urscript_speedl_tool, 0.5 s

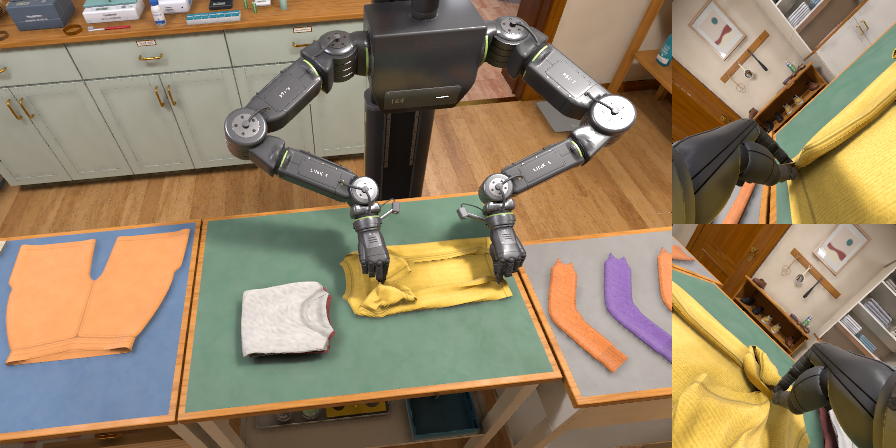R 70 853 546, 7 93 -36, 17 -37 -92, 0, tips 11 32 104, 14 40 105, 6 38 53, -9 36 47, -18 35 43. L 340 864 550, 4 93 -37, -8 37 92, 0, tips 12 -33 106, 14 -45 106, 6 -38 53, -8 -36 47, -18 -35 43. Base. Camera 1695, -3 77 64, 100 4 0

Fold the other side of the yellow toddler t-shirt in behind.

speedl(in_tool([-0.002, -0.030, -0.002, -0.02, -0.01, 0.00]), a=5) # right
rq_move(255) # right
set_thumb([0.000, 0.000, 0.000]) # right
set_index([0.000, 0.000, 0.000]) # right
set_middle([0.000, 0.000, 0.000]) # right
set_ring([0.000, 0.000, 0.000]) # right
set_little([0.000, 0.000, 0.000]) # right
speedl(in_tool([-0.004, 0.009, 0.005, 0.04, 0.00, 0.00]), a=5) # left
rq_move(255) # left
set_thumb([0.000, 0.000, 0.000]) # left
set_index([0.000, 0.000, 0.000]) # left
set_middle([0.000, 0.000, 0.000]) # left
set_ring([0.000, 0.000, 0.000]) # left
set_little([0.000, 0.000, 0.000]) # left
set_base([0.000, 0.000, 0.000])
